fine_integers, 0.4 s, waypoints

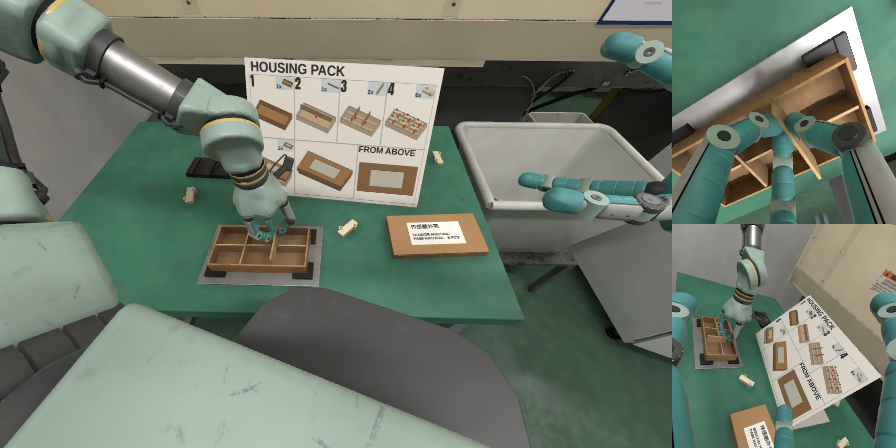R 359 -114 347, 19 98 -7, 98 -20 -4, 142, tips 0 -82 147, 71 41 147, -71 41 147. L 347 250 52, 0 -7 -100, 31 -95 7, 0, tips 0 9 147, 6 -5 146, -6 -5 146. Base. Head 19 53. Camera 94 24 503, 56 20 -81, 33 -94 0
35896,-11440,34746,-14268,-11201,-12812,14210,0,-8181,14668,7068,4079,14675,-7069,4080,14675,34714,25001,5205,30319,4854,-180,36,0,926,14655,588,-478,14610,-597,-487,14580,0,0,0,3353,9332

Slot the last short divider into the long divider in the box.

35948,-11441,34726,-14266,-11203,-12817,14210,0,-8180,14669,7068,4079,14675,-7068,4079,14675,34636,24948,3500,30357,4842,70,0,0,-27,14177,-484,239,13876,477,270,13871,0,0,0,3353,9332
